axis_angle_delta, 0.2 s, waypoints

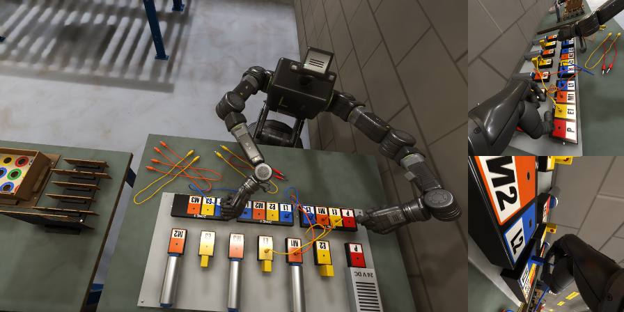R 788 -168 886, 31 -80 -51, 94 32 7, 0, tips 16 38 106, 19 53 108, 6 45 63, -10 42 56, -22 42 51. L 658 322 983, -19 -19 -96, -71 71 0, 12, tips 17 -27 107, 18 -66 108, 7 -44 74, -10 -40 66, -21 -39 59. Base. Camera 1004 -104 1742, -47 -9 -88, -32 94 8

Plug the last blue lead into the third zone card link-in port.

right position: 0.1 0.0 0.4; rotation: -0.89 0.39 0.22 0.3; gripper: 0.0; thumb: 0.3 1.0 -0.5; index: 0.2 -1.1 -0.6; middle: 0.0 0.0 0.0; ring: 0.0 0.1 -0.1; little: 0.1 -0.1 0.0
left position: 0.2 0.0 0.0; rotation: 0.97 -0.24 -0.09 0.4; gripper: 1.3; thumb: 0.0 0.0 0.0; index: 0.0 0.0 0.0; middle: 0.0 0.0 0.0; ring: 0.0 -0.1 -0.1; little: 0.0 0.0 0.0
base: 0.0 -0.1 0.0
